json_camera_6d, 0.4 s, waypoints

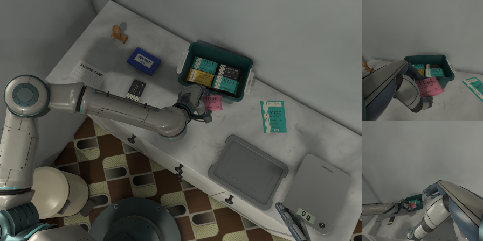R 160 214 566, -59 -42 69, 64 -76 9, 93, tips 15 -10 122, 21 103 119, 4 105 123, -13 105 119, -28 101 98. L 85 -60 932, 54 18 82, 6 97 -25, 23, tips 16 -16 122, 15 -75 123, 7 -32 70, -8 -28 65, -17 -31 57. Camera 1010, 0 -28 -96
{"right": {"position": [0.160, 0.214, 0.566], "rotation": [-0.488, -0.494, -0.720, 0.640, -0.763, 0.090], "gripper": 0.093, "thumb": [0.015, -0.010, 0.122], "index": [0.021, 0.103, 0.119], "middle": [0.004, 0.105, 0.123], "ring": [-0.013, 0.105, 0.119], "little": [-0.028, 0.101, 0.098]}, "left": {"position": [0.085, -0.060, 0.932], "rotation": [0.837, -0.183, -0.516, 0.057, 0.966, -0.251], "gripper": 0.023, "thumb": [0.016, -0.016, 0.122], "index": [0.015, -0.075, 0.123], "middle": [0.007, -0.032, 0.070], "ring": [-0.008, -0.028, 0.065], "little": [-0.017, -0.031, 0.057]}}

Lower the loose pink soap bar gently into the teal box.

{"right": {"position": [0.160, 0.214, 0.566], "rotation": [-0.487, -0.494, -0.720, 0.639, -0.763, 0.091], "gripper": 0.093, "thumb": [0.015, -0.010, 0.122], "index": [0.021, 0.103, 0.119], "middle": [0.004, 0.105, 0.123], "ring": [-0.013, 0.105, 0.119], "little": [-0.028, 0.101, 0.098]}, "left": {"position": [0.135, -0.126, 0.951], "rotation": [0.813, 0.033, -0.581, -0.215, 0.945, -0.247], "gripper": 0.008, "thumb": [0.016, -0.029, 0.120], "index": [0.016, -0.063, 0.121], "middle": [0.007, -0.032, 0.070], "ring": [-0.008, -0.028, 0.063], "little": [-0.016, -0.031, 0.058]}}
